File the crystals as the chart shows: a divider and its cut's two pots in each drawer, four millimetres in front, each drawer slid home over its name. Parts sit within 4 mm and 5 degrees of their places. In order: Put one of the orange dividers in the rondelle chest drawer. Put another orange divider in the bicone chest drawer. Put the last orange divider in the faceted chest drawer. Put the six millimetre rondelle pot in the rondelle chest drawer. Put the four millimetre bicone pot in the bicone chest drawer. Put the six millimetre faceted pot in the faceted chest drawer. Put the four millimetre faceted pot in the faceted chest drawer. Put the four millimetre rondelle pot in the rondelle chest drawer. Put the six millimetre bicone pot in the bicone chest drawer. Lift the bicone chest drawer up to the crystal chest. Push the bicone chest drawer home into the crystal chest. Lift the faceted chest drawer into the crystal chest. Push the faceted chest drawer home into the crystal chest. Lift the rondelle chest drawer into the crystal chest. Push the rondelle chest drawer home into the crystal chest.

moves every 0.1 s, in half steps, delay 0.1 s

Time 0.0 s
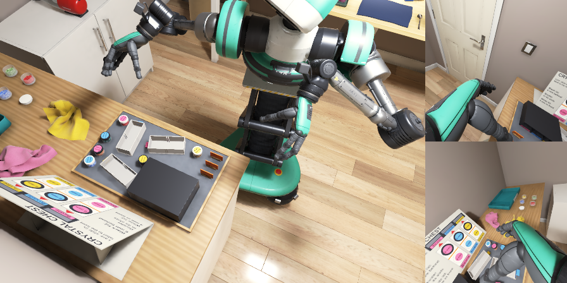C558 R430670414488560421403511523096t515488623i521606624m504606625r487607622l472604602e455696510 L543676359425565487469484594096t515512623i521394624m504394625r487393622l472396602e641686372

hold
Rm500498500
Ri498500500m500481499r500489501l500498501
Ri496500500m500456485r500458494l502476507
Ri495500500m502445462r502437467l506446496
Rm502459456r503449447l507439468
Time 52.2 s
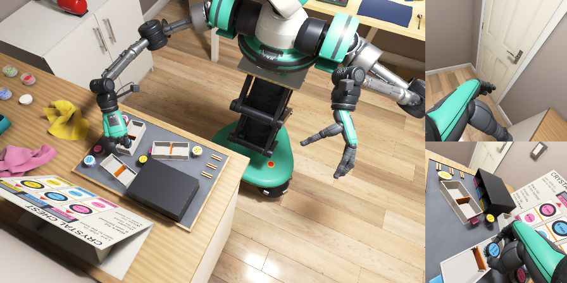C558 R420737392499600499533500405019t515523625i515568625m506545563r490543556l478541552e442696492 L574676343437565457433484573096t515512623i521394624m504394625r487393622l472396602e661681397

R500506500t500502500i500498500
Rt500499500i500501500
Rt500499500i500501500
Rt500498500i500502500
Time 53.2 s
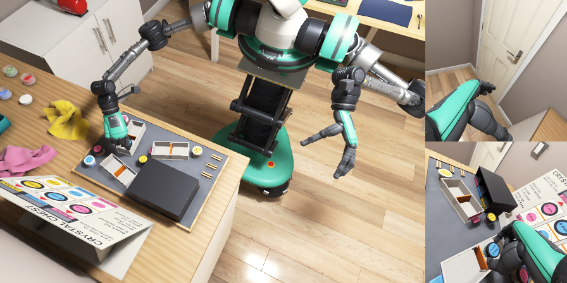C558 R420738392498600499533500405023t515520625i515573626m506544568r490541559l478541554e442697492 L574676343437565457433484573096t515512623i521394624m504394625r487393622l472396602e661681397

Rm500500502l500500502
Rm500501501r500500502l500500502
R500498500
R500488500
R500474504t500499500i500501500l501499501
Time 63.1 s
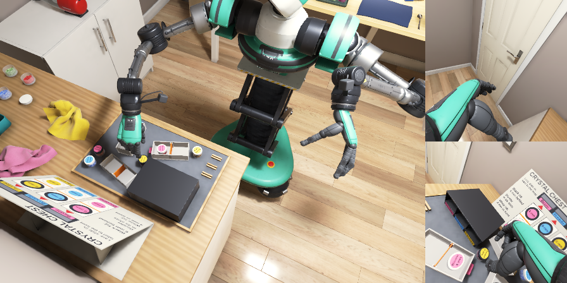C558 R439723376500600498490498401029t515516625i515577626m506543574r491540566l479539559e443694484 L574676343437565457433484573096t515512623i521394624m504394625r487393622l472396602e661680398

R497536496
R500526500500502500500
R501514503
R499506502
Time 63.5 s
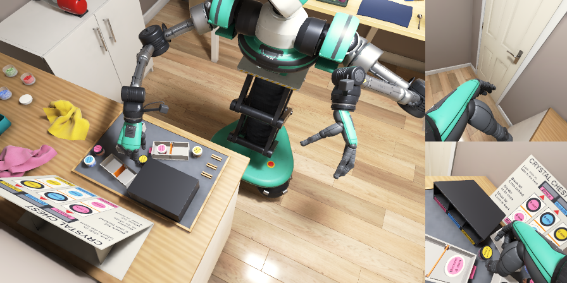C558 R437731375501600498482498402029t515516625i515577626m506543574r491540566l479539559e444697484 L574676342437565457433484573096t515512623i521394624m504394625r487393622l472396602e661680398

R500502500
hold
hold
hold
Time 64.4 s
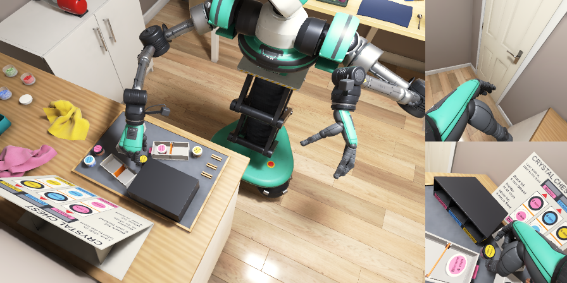C558 R438734375499600498482498402029t515516625i515577626m506543574r491540566l479539559e444698484 L574676343437565457433484573096t515512623i521394624m504394625r487393622l472396602e661680398

R500518500
R500508500
R500502500
hold
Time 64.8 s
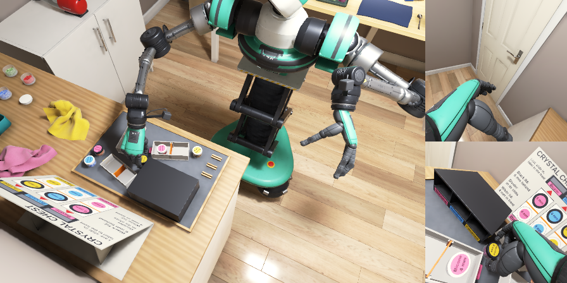C558 R438739375499600498482498402029t515516625i515577626m506543574r491540566l479539559e444700485 L574676343437565457433484573096t515512623i521394624m504394625r487393622l472396602e661680398

Rt500506500i500493500
hold
Rt500506500i500493500
Rt500505500i500493500
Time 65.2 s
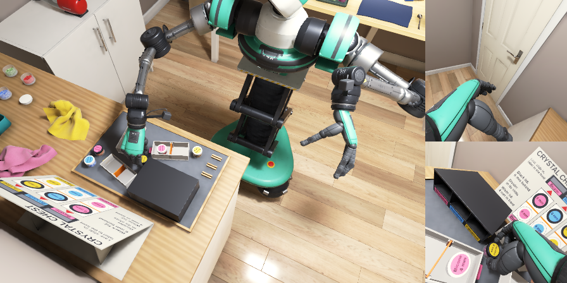C558 R438739375499600498482498402021t515521625i515571626m506543574r491540566l479539559e444700485 L574676343437565457433484573096t515512623i521394624m504394625r487393622l472396602e661680398

Rt500505500i500493500
Rt500503499i500495498
Rt500508498i501491497m500500497r499500498l500501498
Rr500500497l501501497
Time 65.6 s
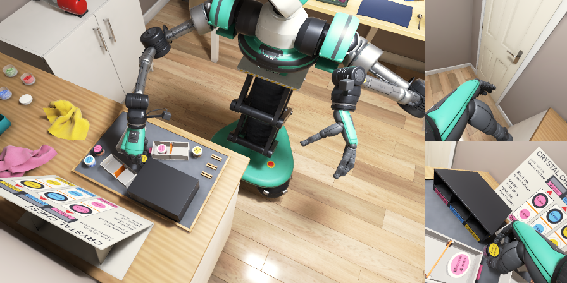C558 R438739375499600498482498402019t515522625i515568626m506543574r491540566l479539559e444700485 L574676343437565457433484573096t515512623i521394624m504394625r487393622l472396602e661680398

R500494500t501510498m500500497
R502484501i501492498m500500497r500500497l501501498
R497466496500498500500m500500497r500500497l500500498
R489448487500490500500
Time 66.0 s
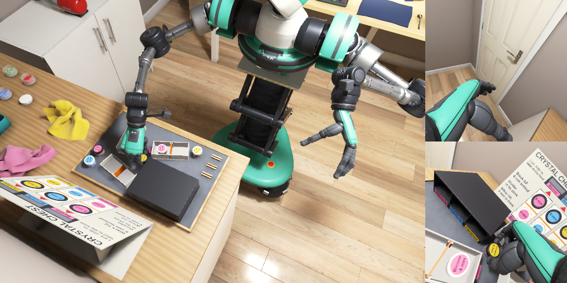C558 R438737375499600498482498402018t515523624i515568625m506544570r490540562l479540556e444699484 L574676342437565457433484573096t515512623i521394624m504394625r487393622l472396602e661680398

R479444475500482500500m500500497r500500497l500500498
R468456463502472501500
R461466454502466501500m500500497r500501498l500501498
R460472452500466500500
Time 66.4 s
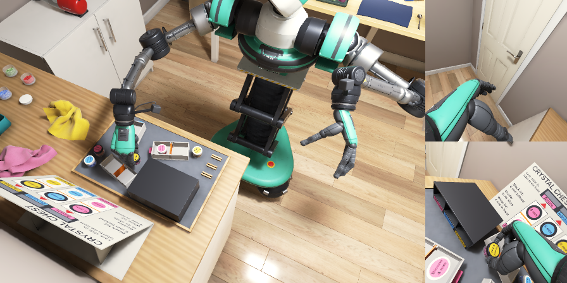C558 R432727369499600499498499400018t515523624i515568625m507544567r490540559l479540553e445696477 L574676343437565457433484573096t515512623i521394624m504394625r487393622l472396602e661680398

R464480456499468502500m500501498r499501498l500501498
R468492463499472502500
R476506473499480502500
R486518488499490502500m500500499r500502499
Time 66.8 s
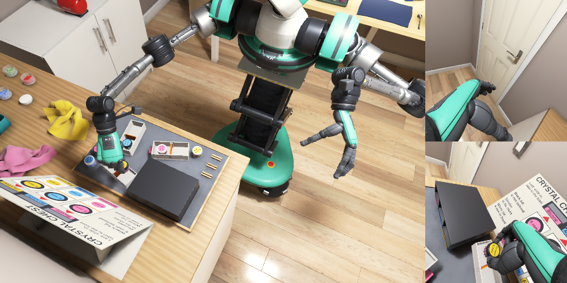C558 R425723360499600499520499402019t515523624i515568625m507545564r490541557l478541552e451690461 L574676342437565457433484573096t515512623i521394624m504394625r487393622l472396602e661680398

R495518497499496502500
R497512501
R499506502
R500504500
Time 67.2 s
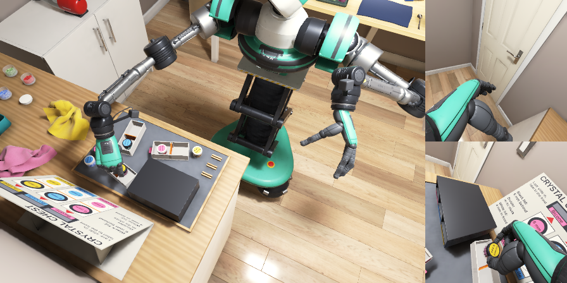C558 R424727359499600498523499403019t515523624i515568625m507544564r490543556l478541551e454689457 L574676343437565457433484573096t515512623i521394624m504394625r487393622l472396602e661680398

hold
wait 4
R499498502
hold
hold
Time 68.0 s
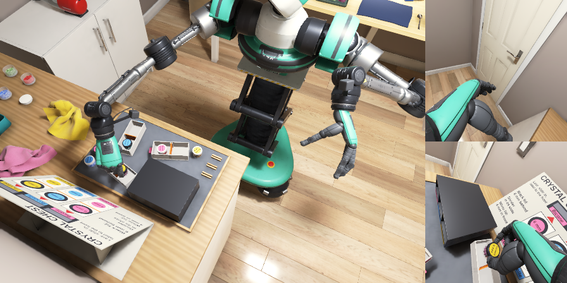C558 R424727359498600498523499403019t515523624i515568625m507544564r490543556l478541551e454689457 L574676342437565457433484573096t515512623i521394624m504394625r487393622l472396602e661680398

R502498501
hold
R500500500
R502508501
R503518499502500501500
R503528499
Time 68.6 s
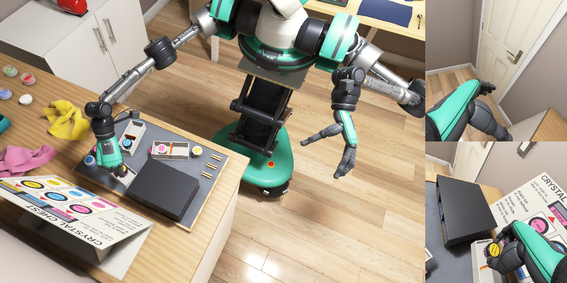C558 R424728360498600499523499403019t515523624i515568625m507544564r490543556l478541551e453689457 L574676343437565457433484573096t515512623i521394624m504394625r487393622l472396602e661680398

R503534499
R502534501
R500530500
R500522500
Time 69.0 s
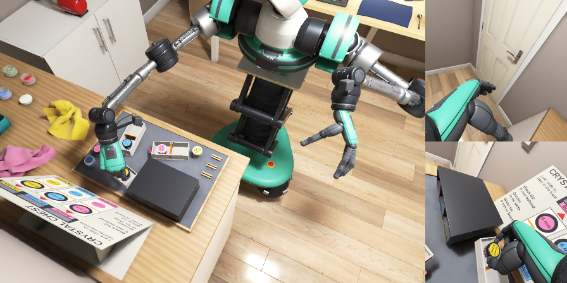C558 R425735359498600499523500403019t515523624i515568625m507544564r490543556l478541551e454692457 L574676342437565457433484573096t515512623i521394624m504394625r487393622l472396602e661680398

R500516500t500506499i501493499
R499508502t500502500i500498500
Rt500499500i500501500
Rt500499500i500501500
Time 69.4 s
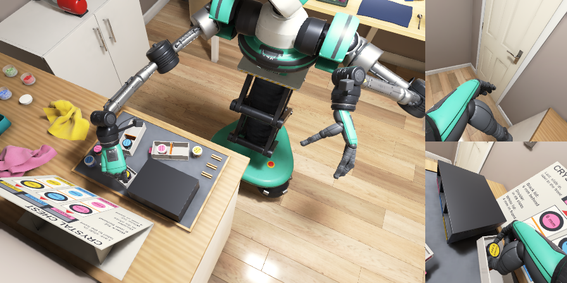C558 R425738359498600499523500403020t515522625i515569626m507544564r490543556l478541551e455693457 L574676342437565457433484573096t515512623i521394624m504394625r487393622l472396602e661680398

Rt500498500i500502500
hold
Rt500498500
hold
Ri500501500
Rt501498500
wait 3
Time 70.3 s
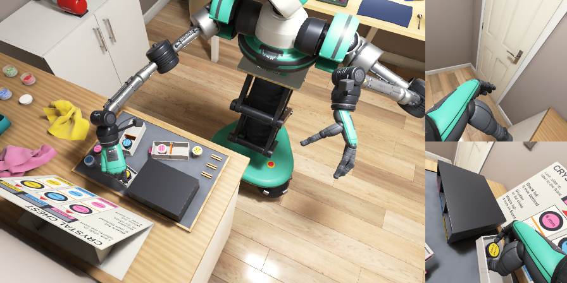C558 R425738359498600499523500403024t515519624i515571626m507544564r490543556l478541551e455693457 L574676342437565457433484573096t515512623i521394624m504394625r487393622l472396602e661680398

R500488500
R502474501499500502500t500503500m500499511r500497510l501498508
R511456508497498505500t500505499i501496499m500499510r500497509e478494529
R524450519497494510500t500507499i501492499m500500505r500499505l500499504
R537458529497492514500t500504500i500497500m500501503r500500503l500500502
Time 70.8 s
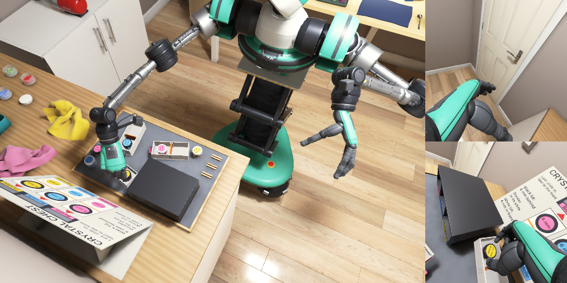C558 R425733360496600498523499403021t515521624i515571625m507543572r490540564l479539557e453692460 L574676342437565457433484573096t515512623i521394624m504394625r487393622l472396602e661680398

R545474535495490518500i500499500m500500501r500500501
R547486536494490520500t500506499i500495499m500500499r500500499l500500499
R548490537495490518500t500502500i500496500m499500501r500500501l500500501
R548492537493490517500t500503501r500500501
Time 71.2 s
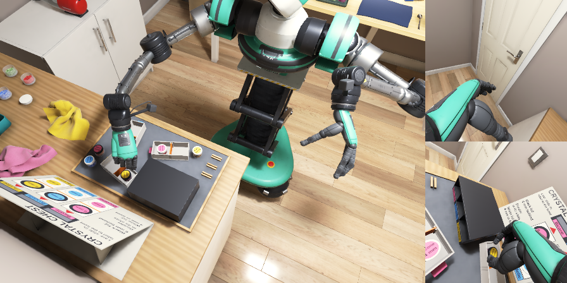C558 R433726366483598494530499405014t515526624i516566625m507543573r490540565l479539559e446695473 L574676343437565457433484573096t515512623i521394624m504394625r487393622l472396602e661680398

R547492539492488519500t500502501i500498501m500500502
R546492538492488519500t500503500i500497500
R547492536493490517500t499505500i500495500
R547492536493490517500t499505500i500495500
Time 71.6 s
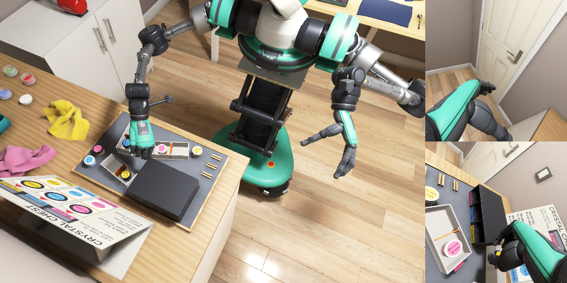C558 R443724374470594487537499407008t516529624i516562625m506543574r490540566l478539560e443696484 L574676343437565457433484573096t515512623i521394624m504394625r487393622l472396602e661680398

R546494538492490519500t500504500i501496500
R546504538493490517500t500505500i500495500e492490541
R541516533492490514500t500505500i500495500
R529524522494494511500t500505500i500495500
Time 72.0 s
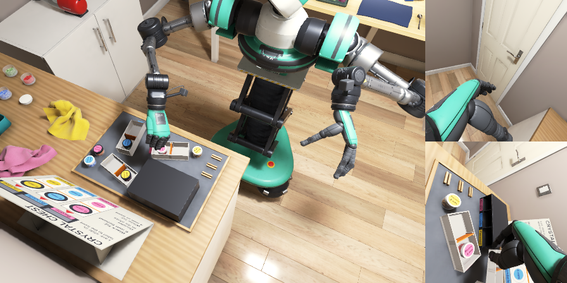C558 R452724382459589479544499410000t515535624i516557626m507543574r490540566l478539560e441694493 L574676343437565457433484573096t515512623i521394624m504394625r487393622l472396602e661680398

R514526512t500505500i501495500
R503520504t500505500
R500512500500498500500t500504499i501495499
R500506500t501509497i501491497m500500497r500500497l500500498
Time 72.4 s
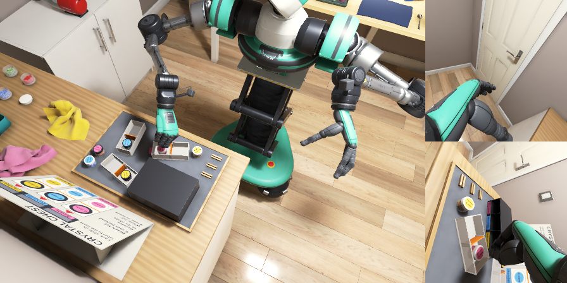C558 R456728385455586475546499411000t515539625i517552626m507543574r490540566l479539560e441695497 L574676343437565457433484573096t515512623i521394624m504394625r487393622l472396602e661680398

Rt501506498i501495498l501500497
R500500500m500500497r500500497
Rt500504499i500497499m500500497r500501498l500501498
Rt500503499i500502500m499500500r500501500l500501500
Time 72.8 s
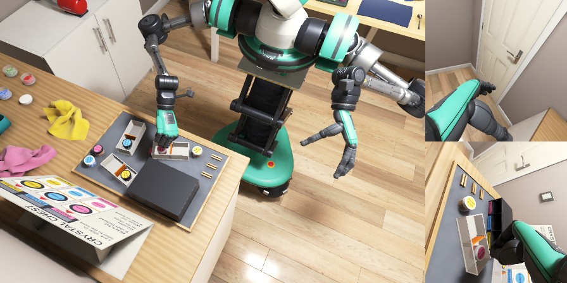C558 R456729385455586475547499412000t515539625i517549625m507543570r490540563l479539557e441695498 L574676343437565457433484573096t515512623i521394624m504394625r487393622l472396602e661680398

Rt500503499m500500502r500500502l500500501
Rm500500503l500499502
Ri500501500m500500503r500500502l500499502
Rt500504499
Rr500500501
hold
Rt500503499
hold
hold
hold
Rt500504499
hold
hold
hold
Rt500503499
hold
hold
Rt500504499
hold
hold
hold
Rt500503499
hold
hold
hold
Rt500504499
hold
hold
hold
Rt500503499
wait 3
Rt500504499
hold
Rm500500499
hold
Rt500503499
hold
hold
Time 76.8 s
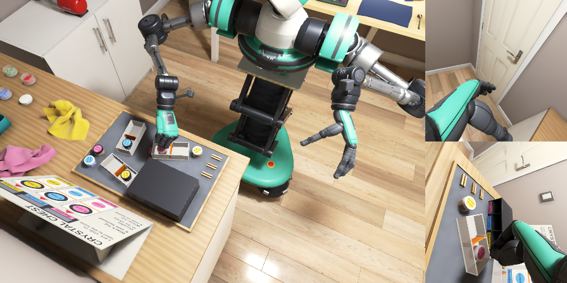C558 R456729385455586475547499412000t514539625i517550625m506543573r490540565l478539559e441695498 L574676343437565457433484573096t515512623i521394624m504394625r487393622l472396602e661680398

hold
Rt500504499
hold
Rr500500499
hold
hold
Rt500503499
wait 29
R506498506
R513496509502502501500
R511496508
R509498505
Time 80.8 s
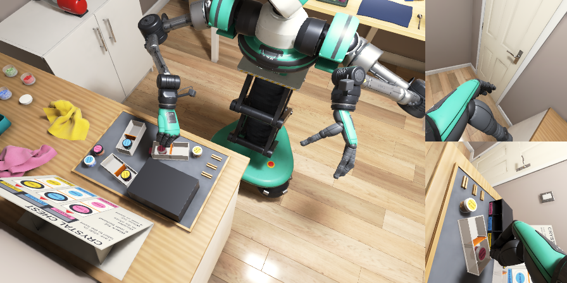C558 R458729386455586476546499411000t514538625i517550625m506543573r490540565l478539559e441695498 L574676343437565457433484573096t515512623i521394624m504394625r487393622l472396602e661680398

hold
R501500503
hold
hold
hold
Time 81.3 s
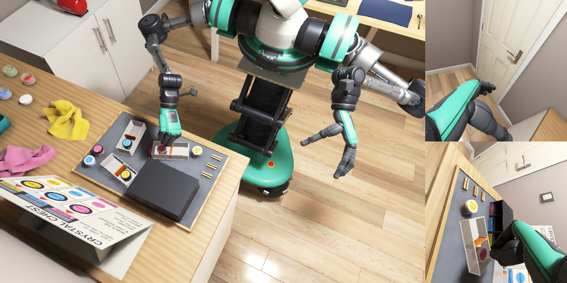C558 R458729386455586476546500411000t514538625i518550625m506543573r490540565l478539559e441695498 L574676343437565457433484573096t515512623i521394624m504394625r487393622l472396602e661680398

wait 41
Ri500502500
hold
hold
hold
hold
hold
hold
hold
hold
hold
hold
hold
hold
hold
hold
hold
hold
hold
hold
hold
hold
hold
hold
R501500503
R502500508
R502498508500498500500
R502498505
hold
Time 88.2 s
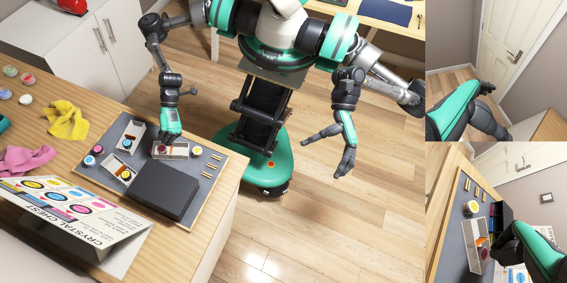C558 R459729387455586476547499412000t514538625i518550625m506543573r490540565l478539559e441695499 L574676343437565457433484573096t515512623i521394624m504394625r487393622l472396602e661680398

R501500503
hold
hold
R500500500
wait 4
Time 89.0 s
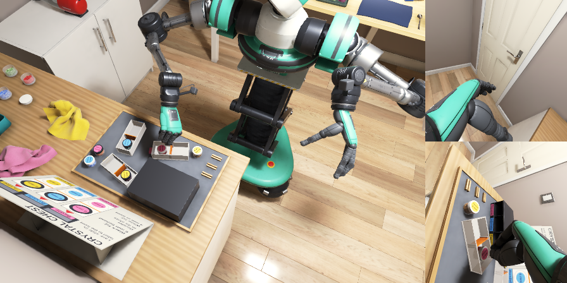C558 R459729388455586476547500412000t514538625i518550625m506543573r490540565l478539558e441695500 L574676343437565457433484573096t515512623i521394624m504394625r487393622l472396602e661680398

hold
hold
hold
hold
hold
hold
hold
hold
hold
hold
hold
hold
hold
hold
hold
hold
hold
hold
hold
hold
hold
Ri500501500
hold
hold
hold
Rl500500499
hold
hold
Ri500502500
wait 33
R499498502498496499500
R499498502498492499500
R498496504500484500500
R499496506500476500500
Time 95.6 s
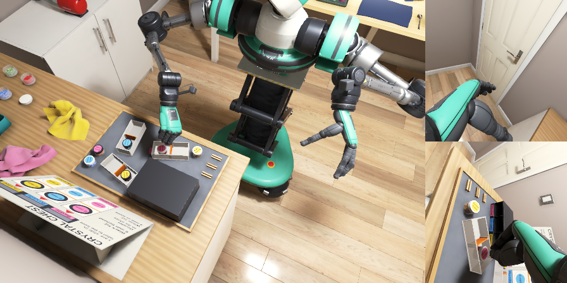C558 R459729388456586474549499413000t514538625i518550625m506543573r490540565l478539558e441694501 L574676342437565457433484573096t515512623i521394624m504394625r487393622l472396602e661680398

R498494508500470500500
R498494508500466500500
R496492507500464500500
R496492507501466498500
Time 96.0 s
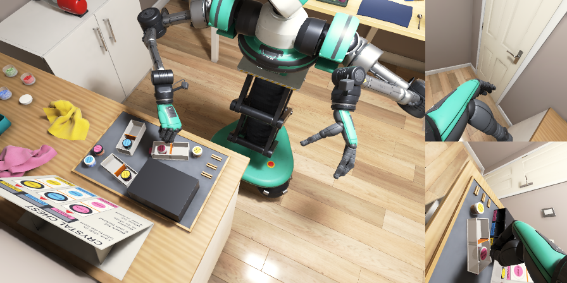C558 R459728389462586465566499425000t514538625i518550625m506543573r490540565l478539558e440691504 L574676343437565457433484573096t515512623i521394624m504394625r487393622l472396602e661680398

R497494505501470498500
R498498504500474500500
R498504504500480500500
R498510504500488500500
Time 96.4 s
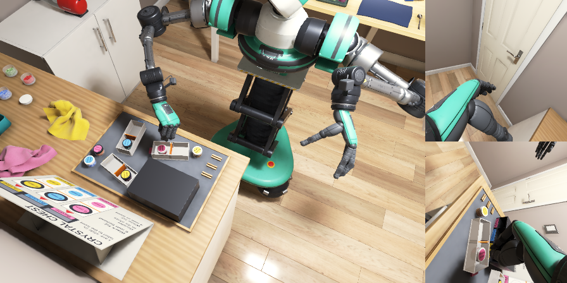C558 R458727390471586458582499442000t514538625i518550625m506543573r490540565l478539558e440691505 L574676343437565457433484573096t515512623i521394624m504394625r487393622l472396602e661680398

R499510502
R500508500
hold
R500502500
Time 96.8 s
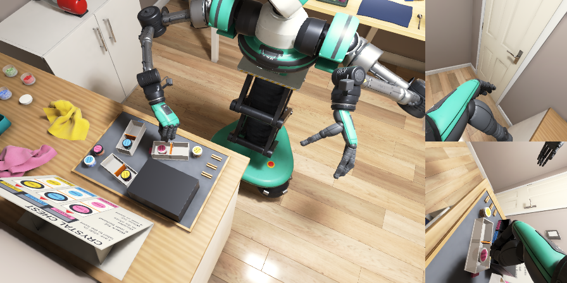C558 R458729390473586456585499447000t514538625i518550625m506543573r490540565l478539558e440691505 L574676343437565457433484573096t515512623i521394624m504394625r487393622l472396602e661680398

hold
hold
R502500501
hold
Ri500502500
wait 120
R500486500
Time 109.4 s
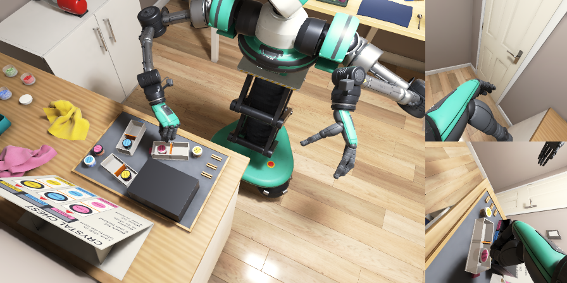C558 R458729390473586456584499446000t514538625i518550625m506543573r490540565l478539558e440691505 L574676343437565457433484573096t515512623i521394624m504394625r487393622l472396602e661680398

R501474498502502501500
R508466498504512497500t500501499i500504501l501500501
R516466495507522495500t500500499i500505501m500500501r500500501
R522480493508530493500t500494499i499512501
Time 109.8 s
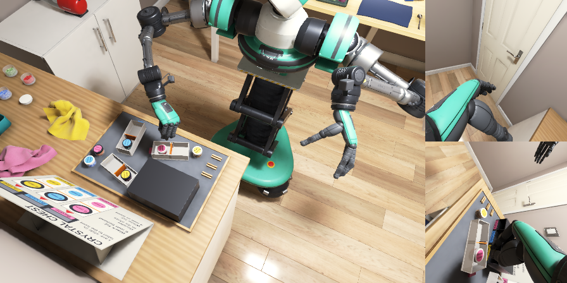C558 R459724390472587460581499442000t514538624i518550625m506543573r490540565l479539559e440691504 L574676343437565457433484573096t515512623i521394624m504394625r487393622l472396602e661680398

R524496493509534491500t500499500i499507501r500500501l500500501
R526504493509536491500t500494500i498509500
R524502493509536491500t501497500i499504499
R523502494507536490500t501495500i499506499e501502476
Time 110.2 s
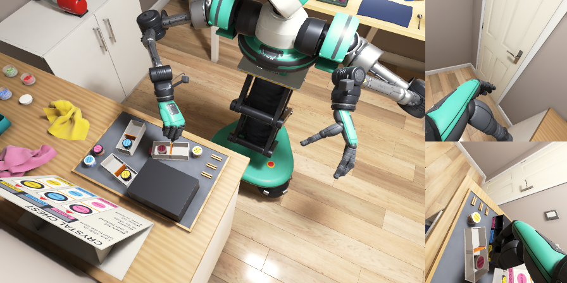C558 R464723389469591473564499423003t514534624i517560626m506543574r490540566l479539560e440691499 L574676343437565457433484573096t515512623i521394624m504394625r487393622l472396602e661680398

R523504494506536489500t500498500i499503500
R524504493506536489500t500496500i499505500
R523506494507536488500t500496500i499504500
R523504494505536487500t500496500i499505500
